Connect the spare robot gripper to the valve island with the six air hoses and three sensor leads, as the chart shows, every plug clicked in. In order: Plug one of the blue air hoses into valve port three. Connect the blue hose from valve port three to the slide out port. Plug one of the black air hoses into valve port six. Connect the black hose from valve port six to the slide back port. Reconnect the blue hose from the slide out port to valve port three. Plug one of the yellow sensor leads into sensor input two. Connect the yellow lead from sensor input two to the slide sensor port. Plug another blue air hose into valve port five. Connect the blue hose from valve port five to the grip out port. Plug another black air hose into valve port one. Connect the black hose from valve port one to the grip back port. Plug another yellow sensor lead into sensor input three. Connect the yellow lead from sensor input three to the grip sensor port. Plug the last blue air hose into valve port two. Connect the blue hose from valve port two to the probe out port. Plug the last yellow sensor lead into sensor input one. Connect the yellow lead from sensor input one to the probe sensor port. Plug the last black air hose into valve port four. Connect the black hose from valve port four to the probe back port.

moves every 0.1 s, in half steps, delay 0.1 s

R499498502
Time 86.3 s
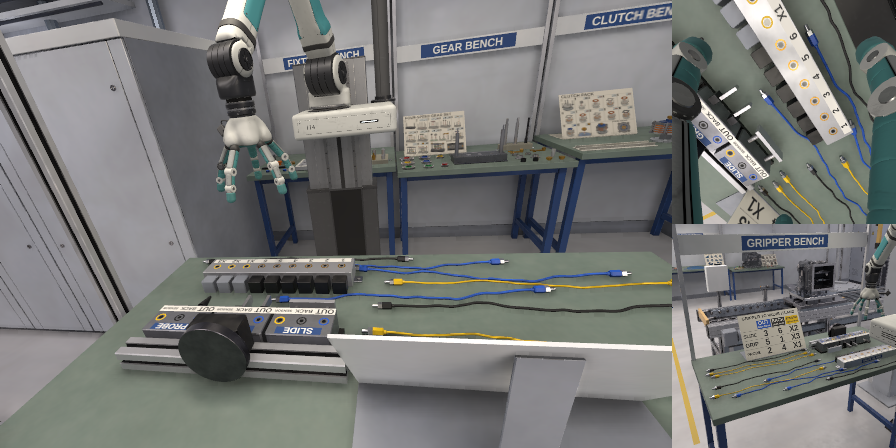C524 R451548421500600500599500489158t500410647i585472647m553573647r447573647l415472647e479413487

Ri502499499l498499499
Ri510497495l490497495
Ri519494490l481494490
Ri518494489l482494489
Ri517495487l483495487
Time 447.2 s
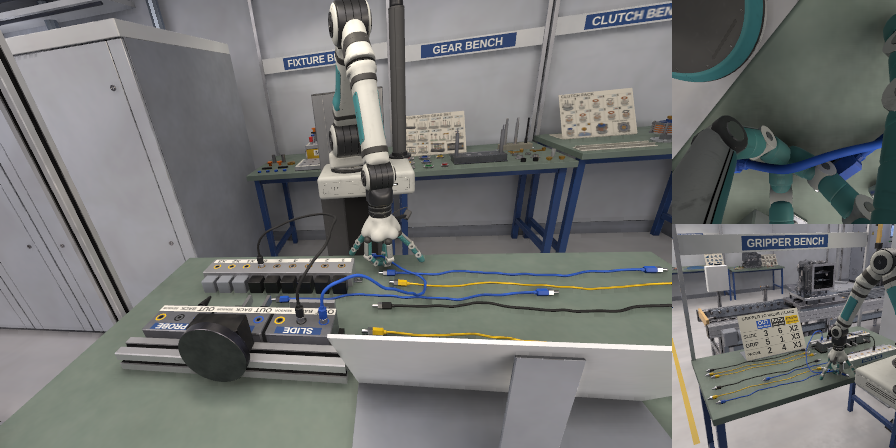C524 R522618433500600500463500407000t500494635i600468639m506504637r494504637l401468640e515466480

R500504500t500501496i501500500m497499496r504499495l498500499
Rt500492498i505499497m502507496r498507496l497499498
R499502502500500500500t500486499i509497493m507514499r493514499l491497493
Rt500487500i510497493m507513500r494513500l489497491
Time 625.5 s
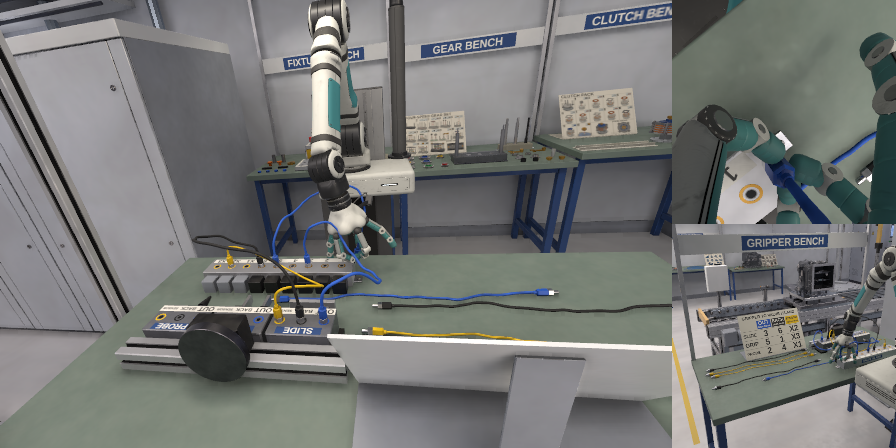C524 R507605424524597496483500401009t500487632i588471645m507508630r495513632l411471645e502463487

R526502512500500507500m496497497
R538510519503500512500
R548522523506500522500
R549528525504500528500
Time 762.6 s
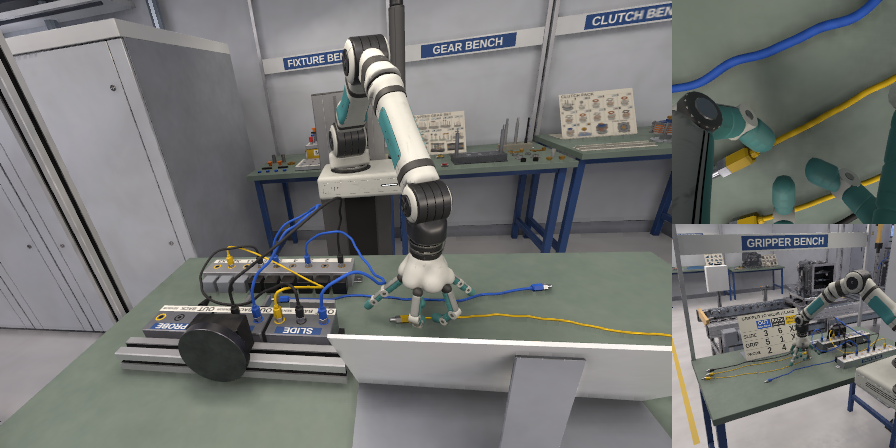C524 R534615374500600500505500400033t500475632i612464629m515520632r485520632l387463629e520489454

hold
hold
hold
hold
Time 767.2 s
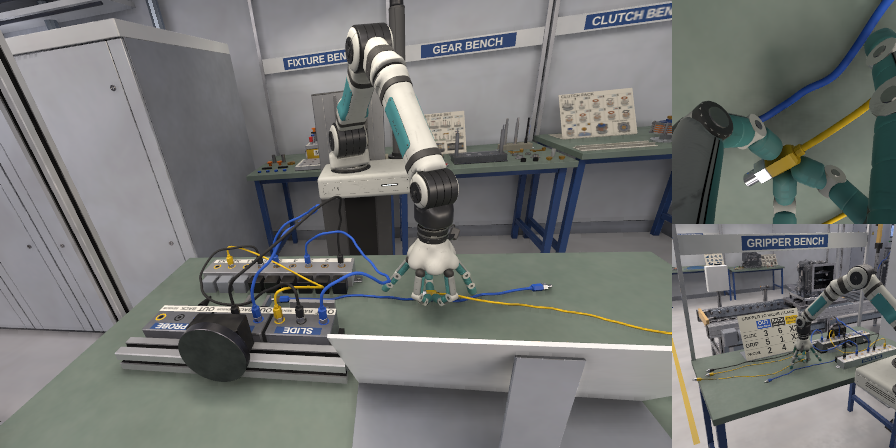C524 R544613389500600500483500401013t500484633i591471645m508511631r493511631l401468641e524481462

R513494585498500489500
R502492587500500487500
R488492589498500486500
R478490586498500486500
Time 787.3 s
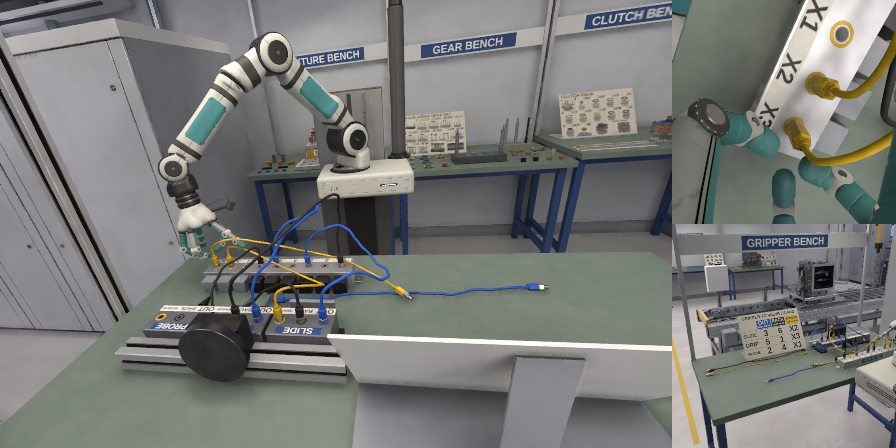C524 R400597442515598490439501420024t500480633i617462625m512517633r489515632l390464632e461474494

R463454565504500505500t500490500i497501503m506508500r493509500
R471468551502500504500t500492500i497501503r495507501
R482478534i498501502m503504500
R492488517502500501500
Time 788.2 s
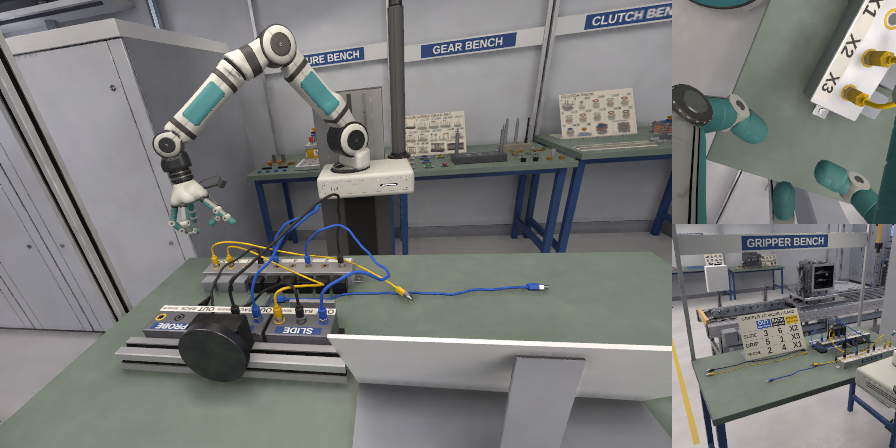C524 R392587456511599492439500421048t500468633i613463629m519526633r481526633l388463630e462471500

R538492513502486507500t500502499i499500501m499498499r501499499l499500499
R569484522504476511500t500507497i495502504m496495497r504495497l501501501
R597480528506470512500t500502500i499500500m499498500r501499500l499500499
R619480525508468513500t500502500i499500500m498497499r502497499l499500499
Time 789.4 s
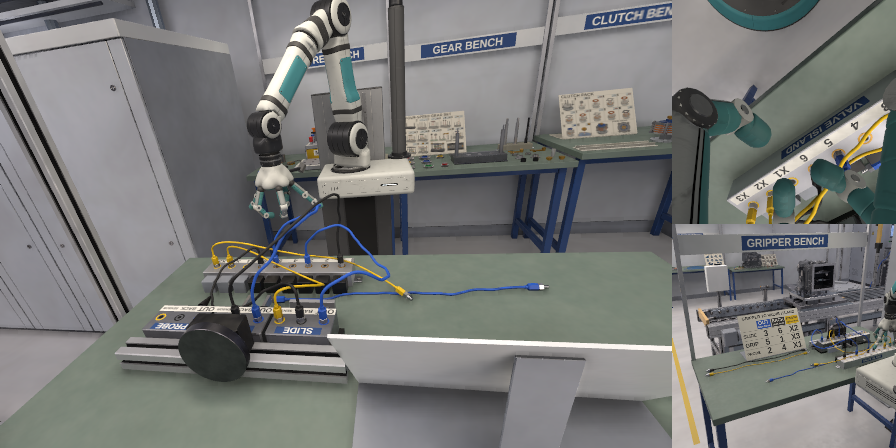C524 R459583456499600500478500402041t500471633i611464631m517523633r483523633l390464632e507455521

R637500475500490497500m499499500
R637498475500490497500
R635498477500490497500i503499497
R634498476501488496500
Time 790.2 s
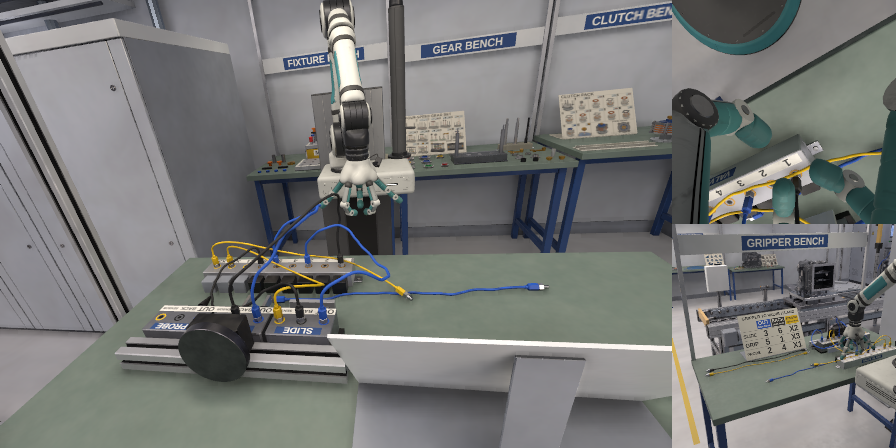C524 R517583446498600500497500400040t500472633i613464630m516523632r483522633l389464631e508455522

R605508457500452497500t500501500m499499500r501499500l498499498
R596510450500438497500t500502499i499500501m499498499r502498499l499499499
R589512445501426496500t500501500i500499500m499499500r501499500l498499498
R583514443501420498500t500502499i499500501r501499499l499500499
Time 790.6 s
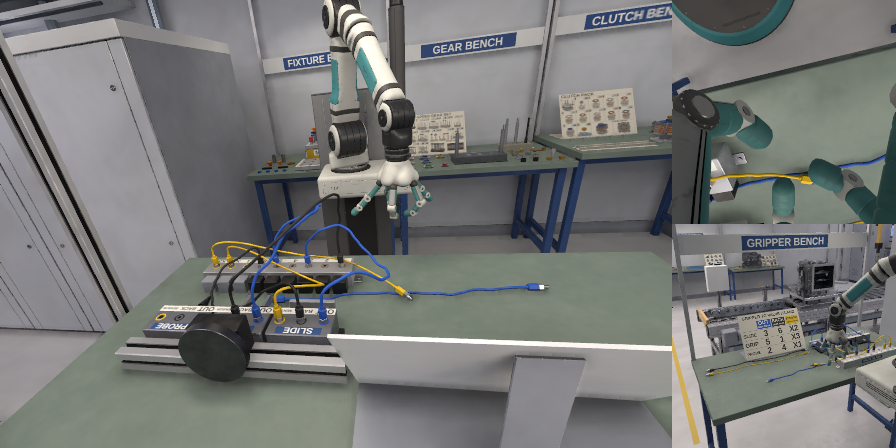C524 R540585436499600500535500406037t500474632i613463629m516521632r485521632l388464630e514456507

R579516442500420497500t500500501i500501500r500501500l499500499
R572516441500422497500i500501500
R559516445500422497500t500499500i501500499r500500501
R539516445500420497500t500501500i503499497m500499500r500499500
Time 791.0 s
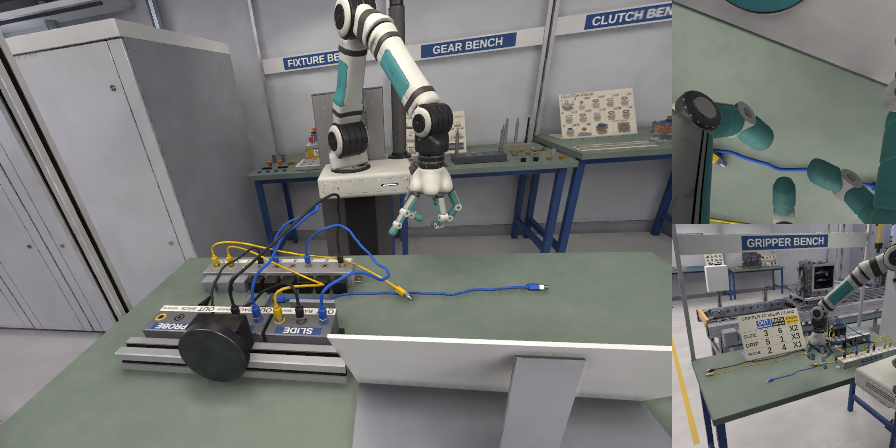C524 R556588424499600500582501442037t500474633i611465631m515521632r485521632l387464629e523461493

R522514444498420499500
R508514446498422499500
R503516447498422499500i501499498m499499500
R500516447498420499500i502499498
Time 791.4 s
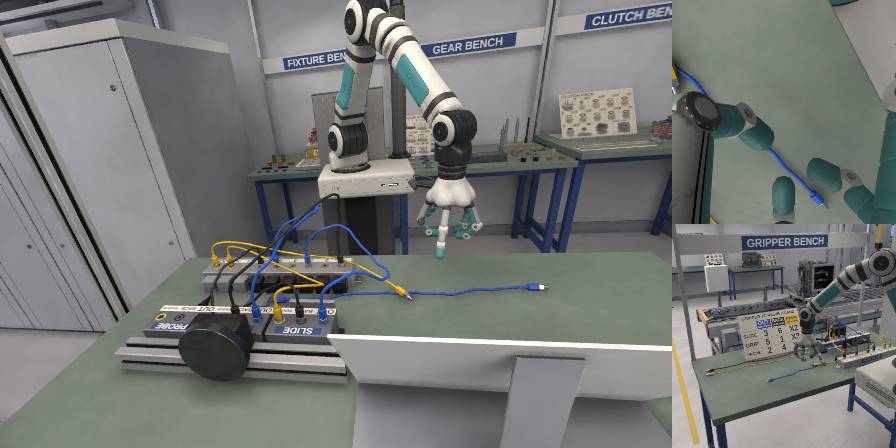C524 R561592412500600501600500498035t500475633i612464630m515521632r485520632l387463629e527467483

R498516446500420500500r501500500
R498514446500420500500
R500516447498422499500i501500499
R495518451498428499500
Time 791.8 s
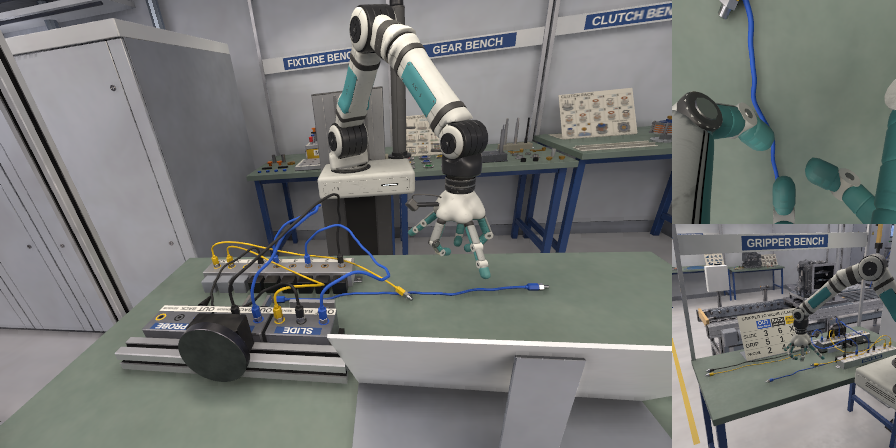C524 R561596399500600501584500555034t500475633i613463629m514520632r485521632l387463629e529473473

R487520458498434499500
R473526467498450499500
R460532477497468500500i502499498
R451536488497484500500
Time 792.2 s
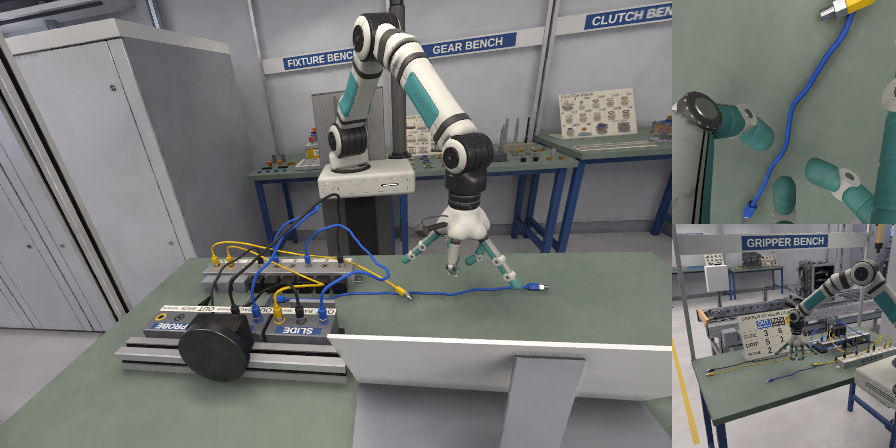C524 R557602391500600501553499585034t500475633i611464631m514520632r486521632l387463629e528478466

R450536497
R459526501500500500500
R473516502
R489506502
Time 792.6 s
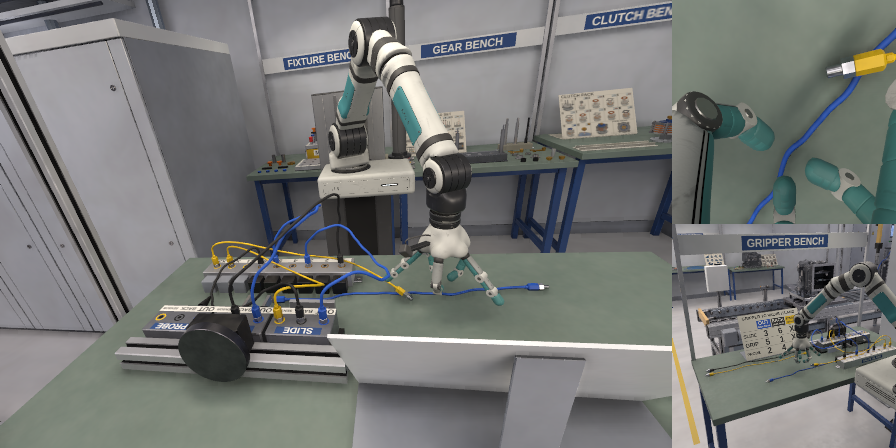C524 R547609389500600500549500587034t500475633i613463629m514520632r486521632l387463629e525480464

hold
hold
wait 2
R496498502
R494498501
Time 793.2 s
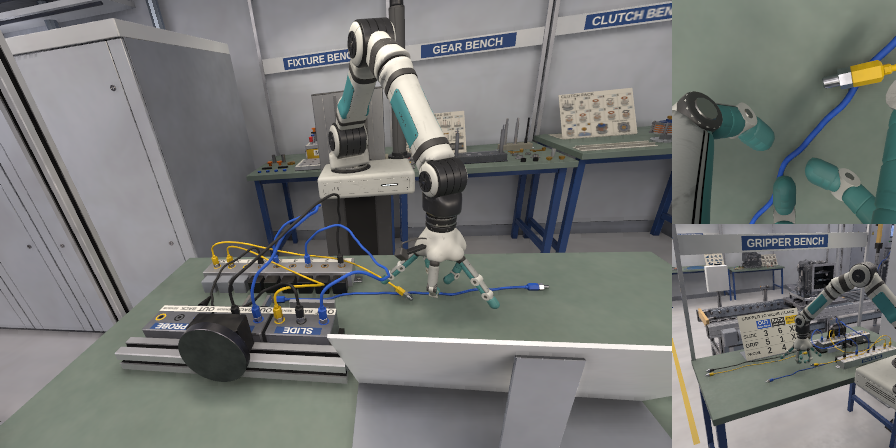C524 R547609389500600500550500587034t500475633i613463629m514520632r486521632l387463629e525480464

hold
hold
hold
R484500508500510500500t500501499
R468506513500520500500t500503498i499500501m498498499r501498499l502500502
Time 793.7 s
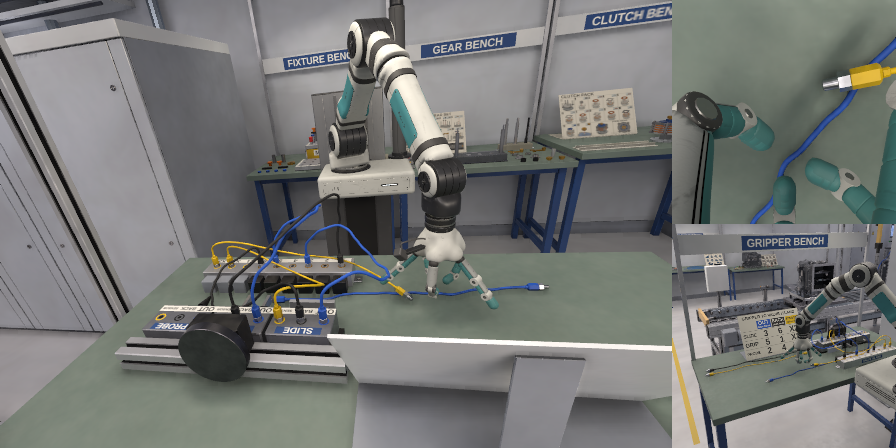C524 R546609389500600500550500586034t500475633i613463629m514520632r486521632l387463629e525479464

R453510519500528500500t500501500i499500500m499499500r500499500l500500499
R446512522500532500500t500501500l501500500
R443512525500530500500t500505497i498501502m497496497r503495497l502501502
R448514526500526500500t500499500i503499497m501500500r500500501l498499498
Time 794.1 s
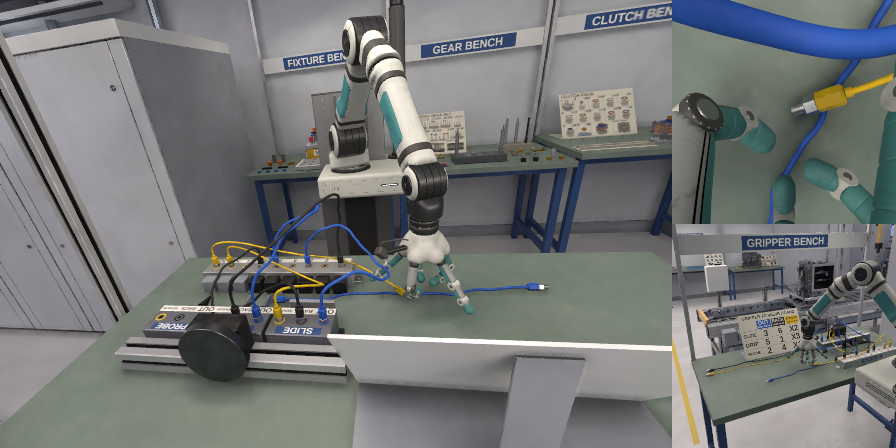C524 R536612393500600500567500574031t500477632i609464632m513519632r486519632l391464632e520478465

R457516527t500503499i502499498m498497499r502497499l498499498
R467520527500504500500t500499502i504499496m501501502r500501502l496499496
R483520520t500501500i502499498m499499500r501499499l498499498
R493518510t500499501i504499496m501501501r499501501l496499496
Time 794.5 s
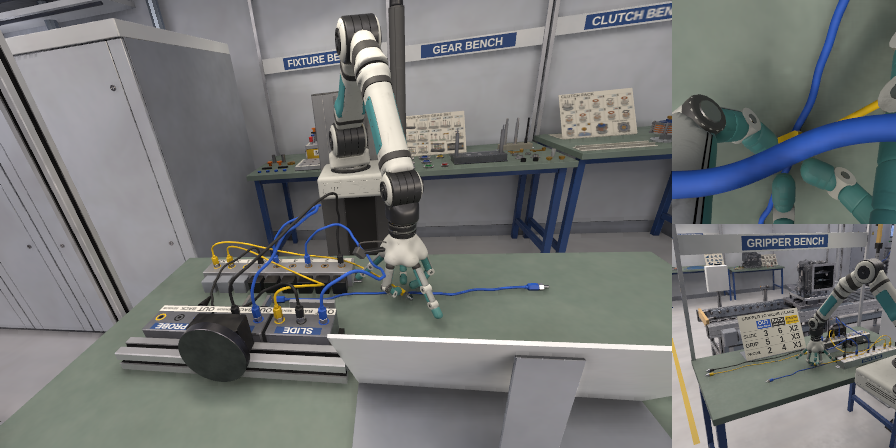C524 R528616399500600500574500567027t500479632i610464632m512517632r487517632l390464632e517477465

R498512503t500499501
hold
hold
Ri503499497l497499497
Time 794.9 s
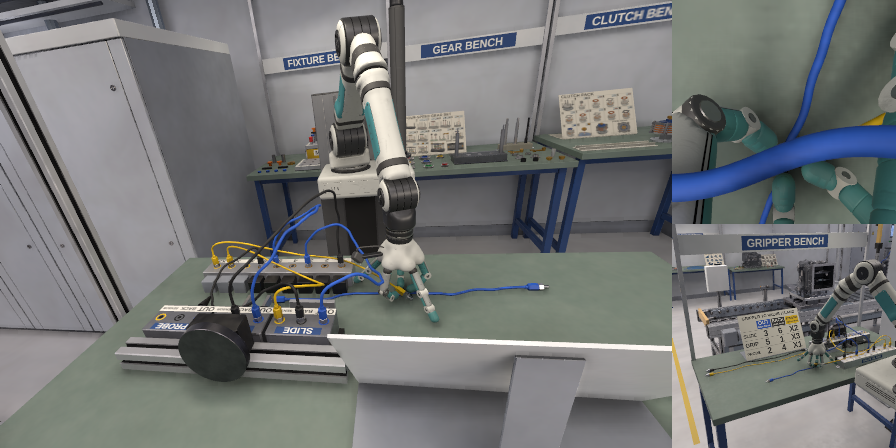C524 R528619399500600501574500568028t500478632i610464632m513517632r487518633l390464632e517478464

hold
Rl496499496
Ri504499496
Rl497499497
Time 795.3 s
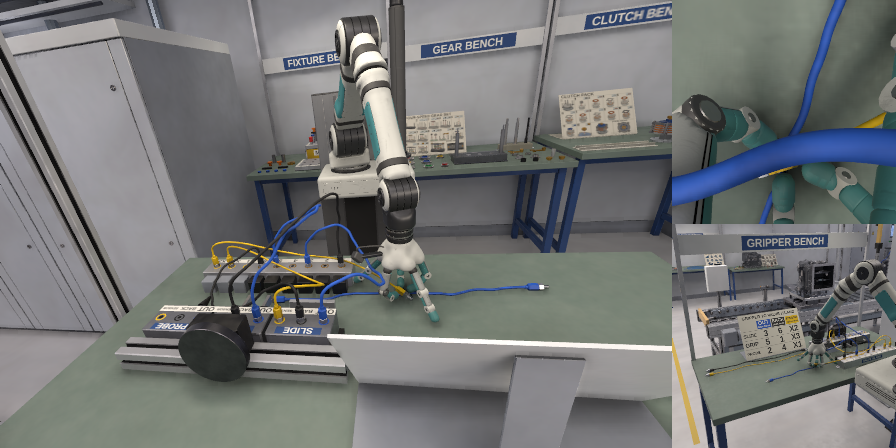C524 R528618399500600500574500568028t500478633i611464631m513518632r487518633l389464631e517478464

hold
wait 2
R500500500t500501500i502499498m499500500r501499500l499500498
Rt500505500m497497500r503496500
hold
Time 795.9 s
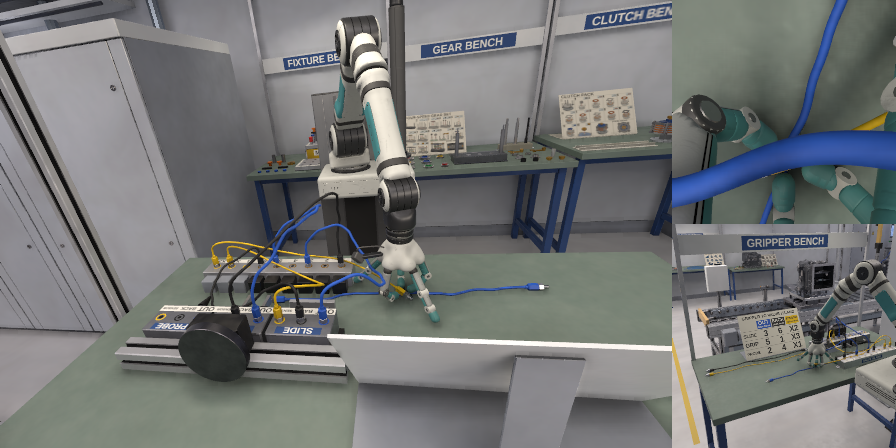C524 R528619399500600501574500568024t500481633i611464631m512516632r488516633l391465632e518478464

Rt500505500m497496500r503496500l497499497
Rt500505500m497496500r503496500
Rt500505500m497496500r503496500
Rt500499500m501500500r502498500
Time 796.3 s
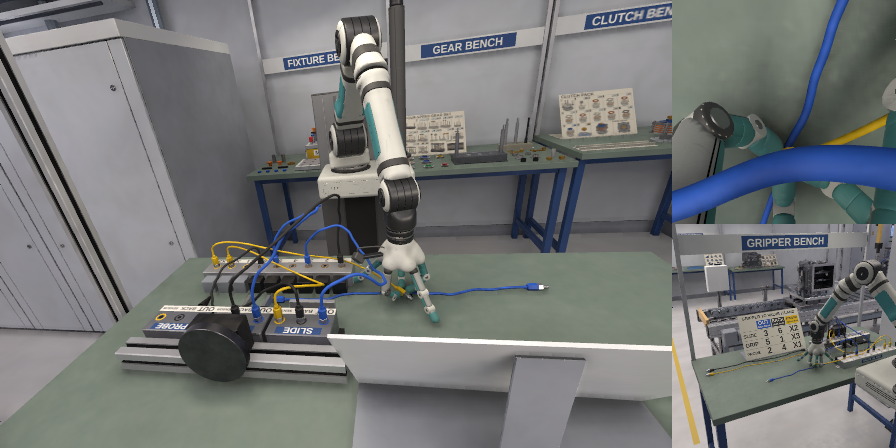C524 R528619399500600500574500568016t500485634i612464630m509513633r490513634l391465632e518478464

Rt500504497i500500499m498497498r503497497l497499497
Rt500508495i498501502m496494496r504494495l501500500
Rt500511493i495502504m495492494r505492494l504501503
Ri494502505l505501504
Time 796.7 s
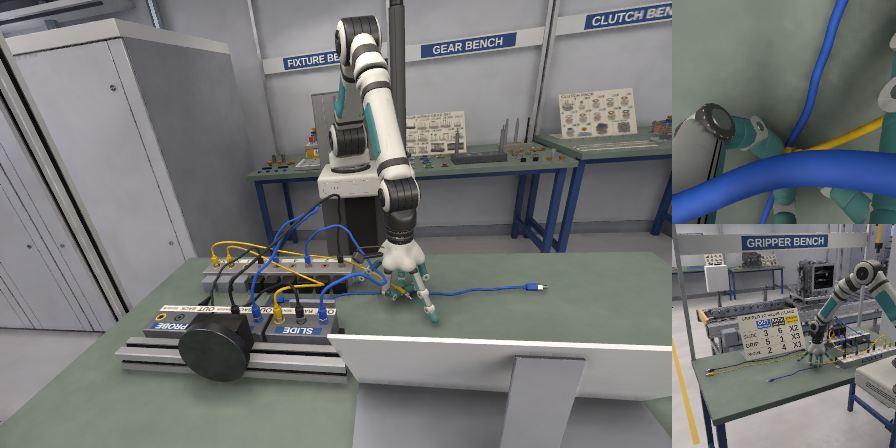C524 R528619399500600500574500568013t500486633i608465633m508512632r492512632l394466636e518478464

Ri494502505l504501503
Ri494502505r504493495
Ri494502504l501501501
Ri497501502
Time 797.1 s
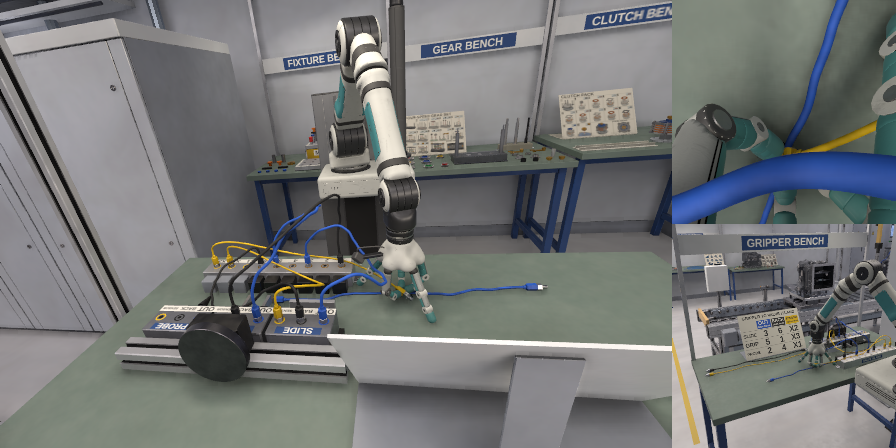C524 R528619399500600500574500568013t500486633i600468640m508512632r492512632l399467640e518478464

hold
R499496502i496501502m496494496l501500501
R502490501
R509480504
R517472508i495501503
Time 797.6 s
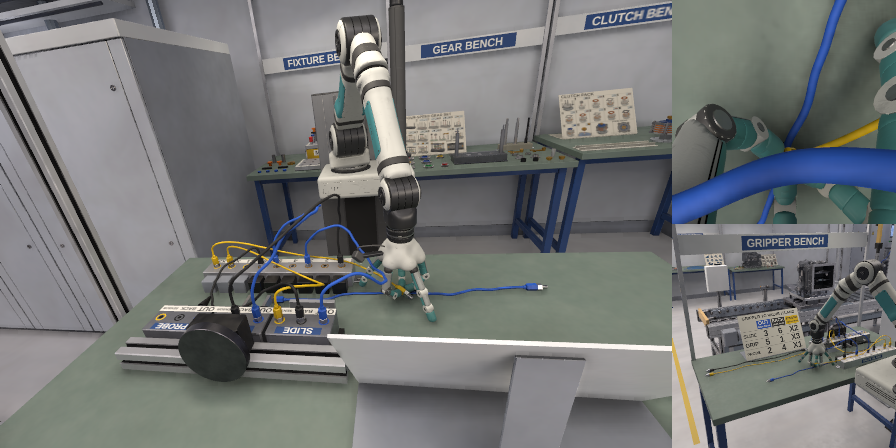C524 R529617399500600500574500568013t500486633i596469642m507512632r492512632l401468640e518477465

R522468517500502500500
R528468526500504500500
R530470540500504500500
R529474552500506500500
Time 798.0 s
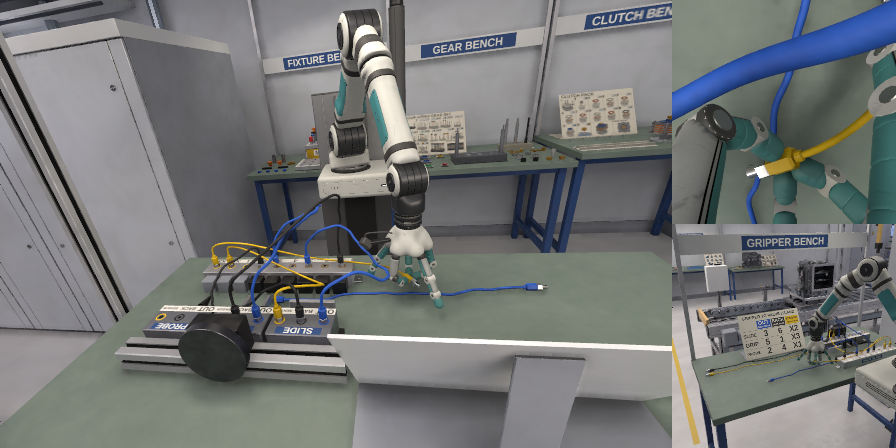C524 R535610404500600500575500566013t500486633i592470644m507512632r492512632l401468640e520472471

R521480561500510500500
R515484566501512498500
R508486566501510498500
R503488560500510500500
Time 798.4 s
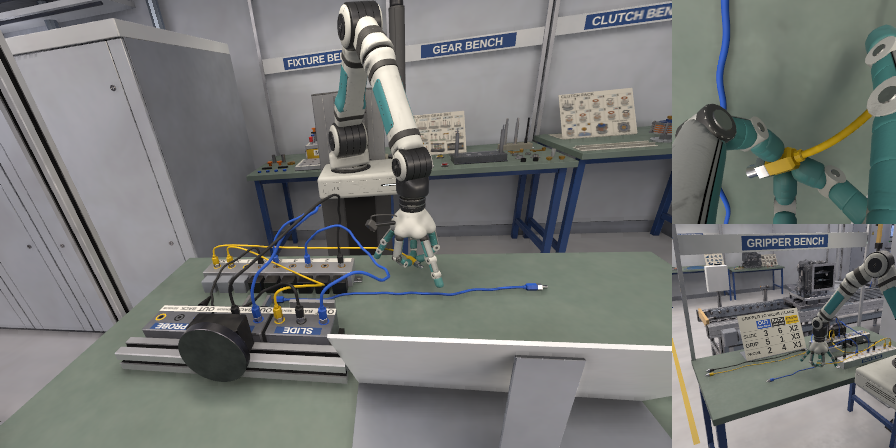C524 R539607417500600500580500560013t500486633i592469644m507512632r492512632l401468640e520466481

R499490544500508500500
R498492529500506500500
R499496514
R500498507
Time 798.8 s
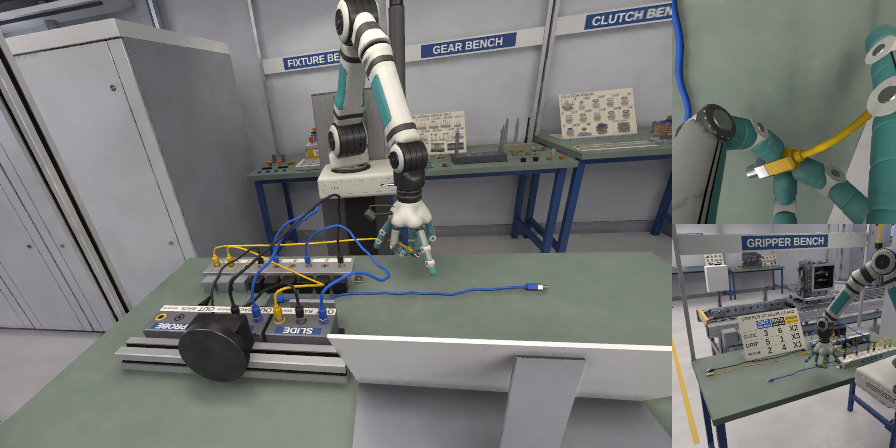C524 R539606424500600500582500557013t500486633i592469644m507512632r492512632l401468640e520464486

hold
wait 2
R499492502
R498482503
R494470515500502503500
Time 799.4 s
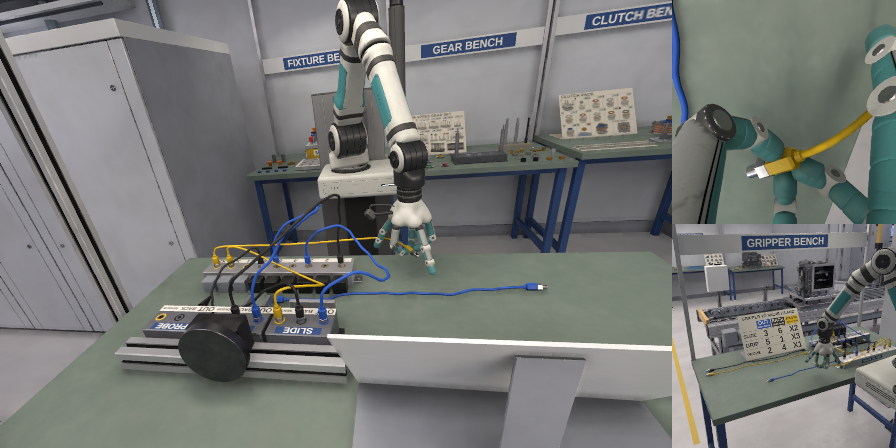C524 R539605424500600500582500557013t500486633i592469644m507512632r492512632l401468640e519463487

R488460529502504507500
R481452546503504512500
R473450559504506518500
R457452560503506522500
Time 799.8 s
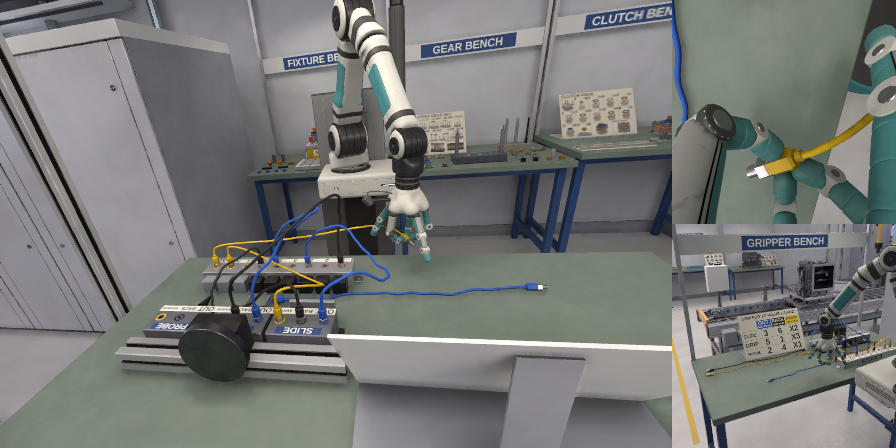C524 R536596431493600501584505555013t500486633i592469644m507512632r492512632l401468640e517459498

R441458555502508524500
R425462543502508524500
R413464532503508525500
R407466527503508525500
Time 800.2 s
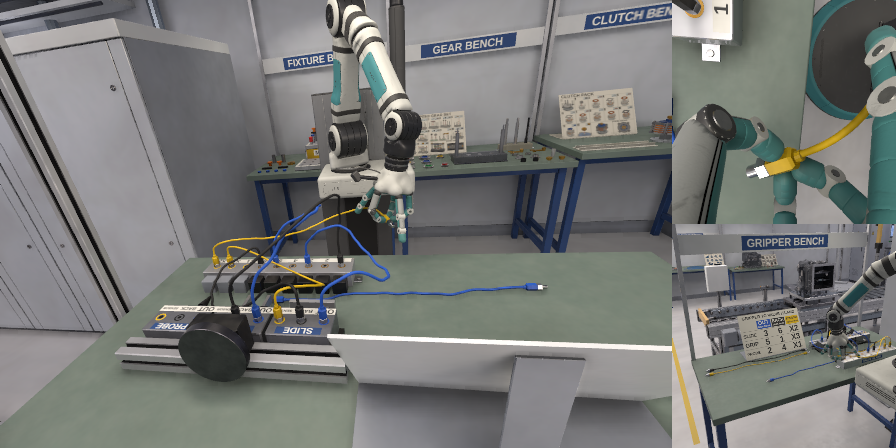C524 R522587442477597503585518550013t500486633i592470644m507512632r492512632l401468640e512456510

R406468524503508525500
R406468524502508527500
R409468524501510526500
R423474522496518522500
